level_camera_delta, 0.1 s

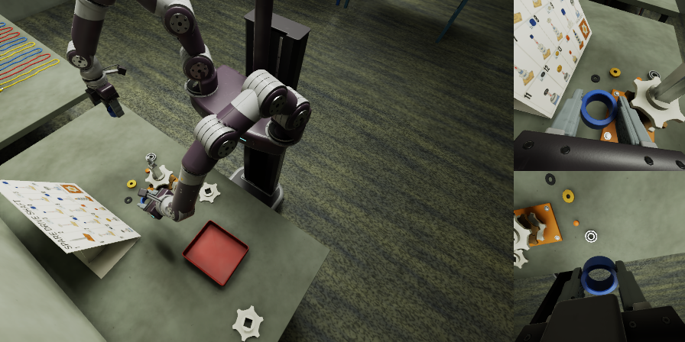R -508 687 674, 0 100 -1, -80 1 60, 47. L -364 827 368, -73 57 38, 46 0 89, 47. Base. Camera 1001, 4 85 52, 100 -4 0

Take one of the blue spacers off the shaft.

R500500500500500500490 L500552481500494500490
